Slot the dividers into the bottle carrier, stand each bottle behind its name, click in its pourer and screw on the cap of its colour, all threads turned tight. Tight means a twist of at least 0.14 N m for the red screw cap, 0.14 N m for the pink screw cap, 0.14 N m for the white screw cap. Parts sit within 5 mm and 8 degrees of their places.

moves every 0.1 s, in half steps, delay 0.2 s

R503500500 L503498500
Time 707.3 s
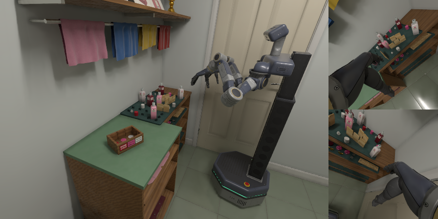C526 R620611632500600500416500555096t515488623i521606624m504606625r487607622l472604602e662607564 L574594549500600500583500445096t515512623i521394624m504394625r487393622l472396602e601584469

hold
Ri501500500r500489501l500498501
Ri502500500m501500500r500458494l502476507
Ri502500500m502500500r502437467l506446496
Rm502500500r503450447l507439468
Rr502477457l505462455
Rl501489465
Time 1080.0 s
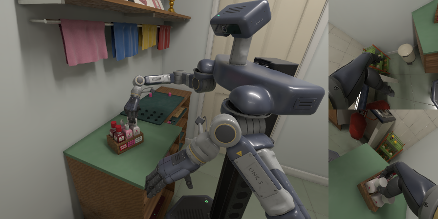C526 R461627470500600501449501414023t515528624i523565625m506567625r490543556l478542551e535575534 L509603335500600500600500504096t515512623i521394624m504394625r487393622l472396602e580601296

R502500501500572500500t501516495i499490497m500492497e514444508
R502500501500566500500e495436503
R503500500500566500500
R503500500500570500500i498491497
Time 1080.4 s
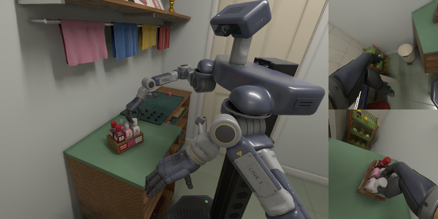C526 R461628470500600501415500447024t515527624i524565625m506567625r490543556l478542551e539564536 L509603335500600500600500504096t515512623i521394624m504394625r487393622l472396602e580601296

R502500501500572500500t503517495
R500500500500578500500t503518495i498490497m500491497
R500500500500590500500t503516496i499491498e426536471
R502500501500598500500t503519495i499489497m500490497e409528460
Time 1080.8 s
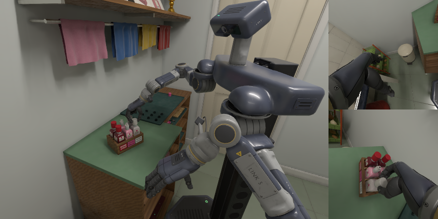C526 R461628469501600500400501499024t515527624i524565625m506567625r490543556l478542551e532567534 L509603335500600500600500504096t515512623i521394624m504394625r487393622l472396602e580601296

R502500501500602500500t503521493i498488496m500489496
R502500501502604501500t503524492i498487496m499488496e400534432
R502500501501606498500e403496426
R503500503501606498500e411452428
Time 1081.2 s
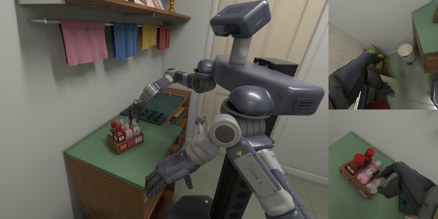C526 R461628469500600499426500568024t515527624i524565625m506567625r490543556l478542551e512574523 L508603335500600500600500504096t515512623i521394624m504394625r487393622l472396602e580601296

R503500503501604498500e428436434
R503498503501584498500e451448450
R503498503500544500500
Rt503521493i498488496m500490496
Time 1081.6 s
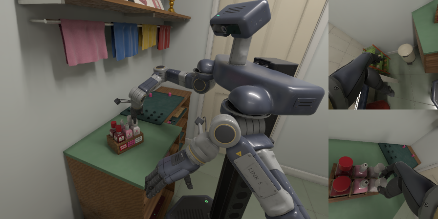C526 R461628469501600500491500600023t515527624i524565625m505567625r490543556l478542551e497563509 L508603335500600500600500504096t515512623i521394624m504394625r487393622l472396602e580601296

Rt503516495i498491497m501492497
hold
Rm500492497
Rt502514497i499493498m500494498
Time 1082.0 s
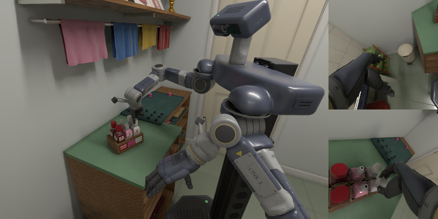C526 R461628469500600500496500600024t516527624i524565625m506567625r490543556l478542551e497563509 L509603335500600500600500504096t515512623i521394624m504394625r487393622l472396602e580601296

Rt501505499i500497499m500498499
Rt500499500i500501500m500501500
Rt500498500i500502500m500502500
Rt500497500i500503500m500503500
Rt500496500i500504500m500504500
Rt500495500i500506500m500505500r500499502l500500502
Rr500498506l500499503
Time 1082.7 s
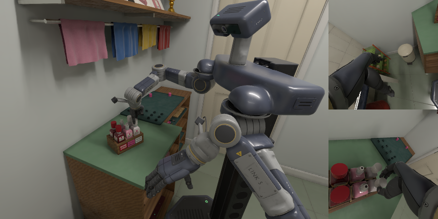C526 R461628469500600500496500600031t516523624i524568625m507570625r490543556l478542551e497563509 L509603335500600500600500504096t515512623i521394624m504394625r487393622l472396602e580601296

Rt500499500r500498504l501497504
Ri499501500r500497504l501498505
R500500500500496500500r500499505l500500503e500488500
R500500500500462500500l500500503e506440502
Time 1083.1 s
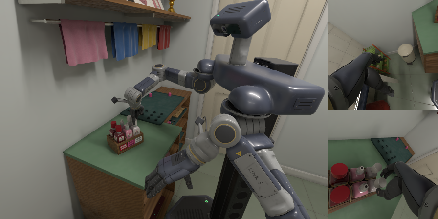C526 R461628469500600500496500600039t515520624i524573625m507574626r490541560l478540555e497563509 L509603335500600500600500504096t515512623i521394624m504394625r487393622l472396602e580601296

R502498501500422500500r500501503e525410517
R506498502500404500500r500500502
R504498501500402500500r500500501l500500501
R502500501499402502500i501501500e577496570
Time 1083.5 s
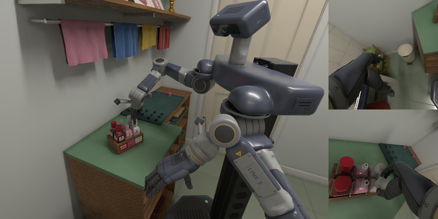C526 R460628469501600500458500591038t516520624i523573625m507574626r490540565l478539558e502550513 L508603335500600500600500504096t515512623i521394624m504394625r487393622l472396602e580601296

R502500501497400500500e592508571
R500500500497404500500
R496500499499410502500
R496500499500420500500m501506501
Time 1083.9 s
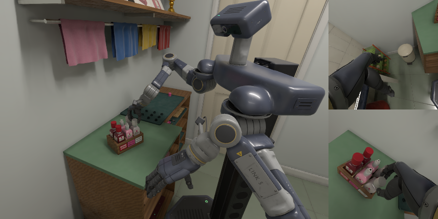C526 R462628469501600500408501538036t516520624i524574625m506570625r490540566l478539559e520549527 L509602335500600500600500504096t515512623i521394624m504394625r487393622l472396602e580601296

R500498500500432500500m500503500e553490520
R502498501497438500500m499500500e544496515
R502498501497440500500m500499500e534512515
R500498503499444502500e522514510
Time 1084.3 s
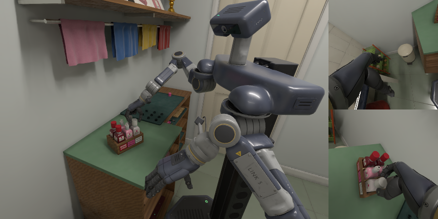C526 R461628469501600501402501481039t516520624i524574625m507575625r490540566l478539559e532546532 L508603335500600500600500504096t515512623i521394624m504394625r487393622l472396602e580601296

R502500501500446500500e514520508
R500500500502446501500e511556512
R500498497499438502500e513606513
R503498500500430500500e505634504
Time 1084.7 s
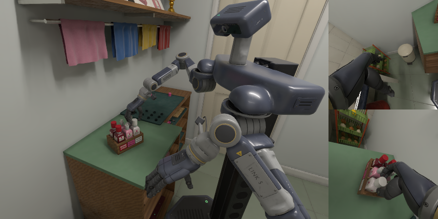C526 R461628469501600501418501443039t516520624i524574625m507574625r490540566l478539559e536553535 L509603335500600500600500504096t515512623i521394624m504394625r487393622l472396602e580601296

R504498501500422500500
R502500501500412500500
R500500500502404501500
R501500498502400501500e418508465
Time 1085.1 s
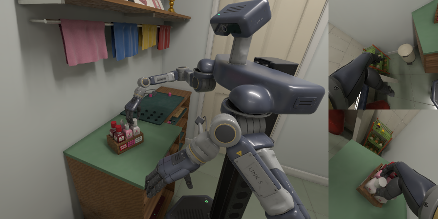C526 R461628470500600500460500408039t516520624i524574625m507574625r490540566l478539559e532574533 L509602335500600500600500504096t515512623i521394624m504394625r487393622l472396602e580601297

R503500500500398500500
R503498500500400500500e412478452
R503498500500408500500e419468450
R502498501502442501500
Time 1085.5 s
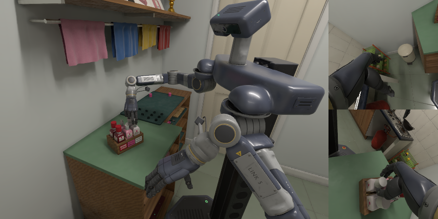C526 R461628469500600499534499406039t516520624i524574625m507574625r490540566l478539559e514574524 L508603335500600500600500504096t515512623i521394624m504394625r487393622l472396602e580601296

hold
hold
R504500501500500500500
Rt499503500i500496500m500495500
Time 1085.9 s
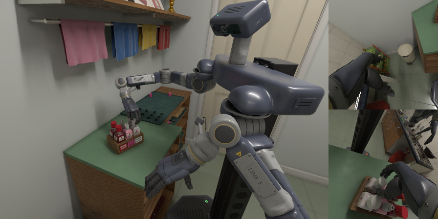C526 R461628469500600500564500423039t516520624i524574625m507574625r490540566l478539559e508572520 L508603335500600500600500504096t515512623i521394624m504394625r487393622l472396602e580601296

Rt499504500i500495500
R500498500m500495500
Rt500503500i500495500m500495500
Rt500503500i500495500m500495500
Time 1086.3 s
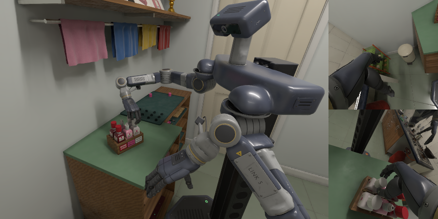C526 R461628469500600500564500423032t515523624i524570625m507570625r490540566l478539559e508572520 L508603335500600500600500504096t515512623i521394624m504394625r487393622l472396602e580601296

Rt500503500i500495500m500499499
Rt500501500i499500500m500498499
Rt501510498i499496499m499494498r500500499l501500499
Rt502519495i498492498m499490497r500500497l501500497
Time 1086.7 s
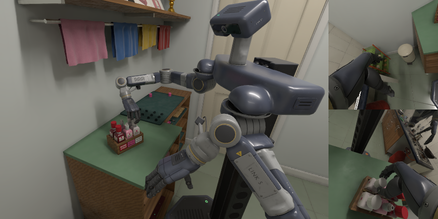C526 R461628469500600500564500423028t515524624i524567626m507567625r490540566l478539559e508572520 L509603335500600500600500504096t515512623i521394624m504394625r487393622l472396602e580601296

Rt502518495
R503500500500506500500t502518495i499491497m500490496r500500497
R503500500500542500500i499490497r500500497l501501498
R502500501502580501500l501501498e566510546
R503500503500596500500t501519495m499489497r500500497l500500498e582506551
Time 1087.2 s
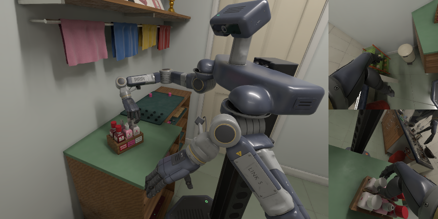C526 R461628469500600500559500419025t515526624i524566625m506566625r490540562l479539556e511573522 L508603335500600500600500504096t515512623i521394624m504394625r487393622l472396602e580601296

R503500503500600500500t502520494i498490497m499489496r500500497l500500498
R502500501500600500500t502523493i498489497m499487496l500500498e584492539
R500500500499598502500t503525492i498488496m500486495r500501498l500501498
R502500501499588502500e556460522
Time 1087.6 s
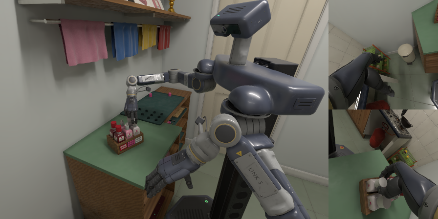C526 R461628469500600501491501400024t514526624i524565625m506566625r490540559l479540553e529573532 L509602335500600500600500504096t515512623i521394624m504394625r487393622l472396602e580601296

R502500501500576500500m500487495r499501499l500501499e531432515
R502500501500570500500r499501499l500501499
R502500501500564500500e503422497
R503500500500556500500e487418487
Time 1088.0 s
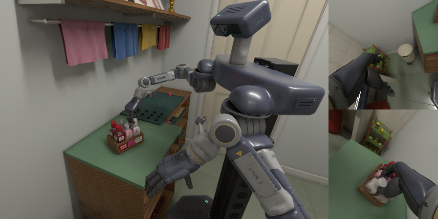C526 R461628469500600500434501425024t514526624i524565625m506566625r490541557l478541552e537560536 L509603335500600500600500504096t515512623i521394624m504394625r487393622l472396602e580601296

R503500500500554500500r500501499
R503500500500558500500
R503500500500564500500
R502500501500568500500
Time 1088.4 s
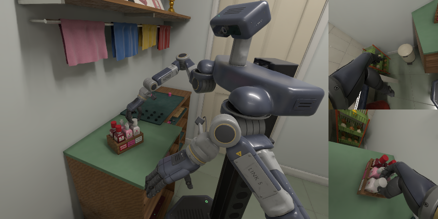C526 R461628469500600501408501460024t514526624i524565625m506566625r490542556l478542551e534549533 L508603335500600500600500504096t515512623i521394624m504394625r487393622l472396602e579601296

R500500503500578500500
R500500503500592500500e423544471
R500500503500598500500e409536457
R502500501500600500500e405528446
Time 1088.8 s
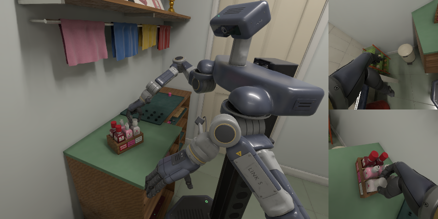C526 R461628469501600500401501514024t515526624i524565625m506566625r490542556l478542551e524558531 L509603335500600500600500504096t515512623i521394624m504394625r487393622l472396602e579601296

R502500501500590500500
R503500503503572500500
R505500504501560498500t503521494i498491498m499489496r500501499e453506459
R505500504500556500500t504524492i498490497m499487495e460478460
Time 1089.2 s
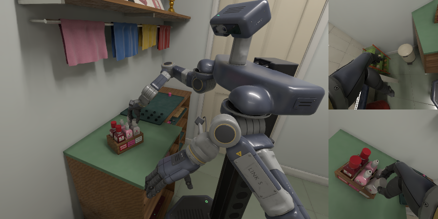C526 R460628469500600500433500574024t514526624i524564625m507566626r490542556l478542551e507565520 L508603335500600500600500504096t515512623i521394624m504394625r487393622l472396602e580601296

R503500503500554500500t506525492i498489497m499486495e461466459
R503500503501554498500t508525492e464466458
R503498503501542498500m499486494e477474471
hold
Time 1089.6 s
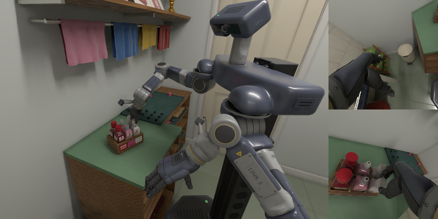C526 R460628469500600500469500595023t510527624i524564625m506566626r490543556l478542551e499559511 L508603335500600500600500504096t515512623i521394624m504394625r487393622l472396602e580601297

Rt511525492
hold
Rt512525492
R504500501500488500500e503482503
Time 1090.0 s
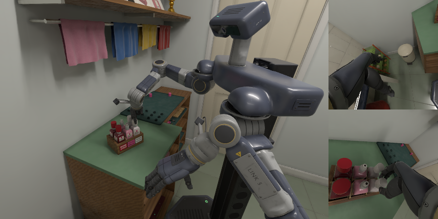C526 R460628469500600500481500598023t509527624i525563625m506566626r490543556l478542551e497557509 L508603335500600500600500504096t515512623i521394624m504394625r487393622l472396602e579601296

R503500503500468500500e511458506
R503498503500456500500t512525492
R503498503498452499500
R503500503498450499500t507525491i497488496m500488495
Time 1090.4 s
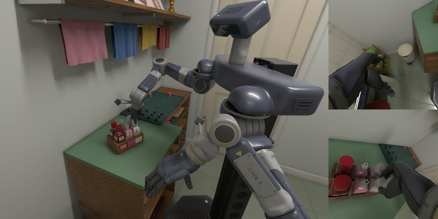C526 R461628469500600501466499594023t514526624i525564625m506565625r490543556l478542551e500551511 L508603335500600500600500504096t515512623i521394624m504394625r487393622l472396602e580601296

R502500501499450502500
R500498500499464502500t500525491i497486495m500490496
hold
Rt497524492
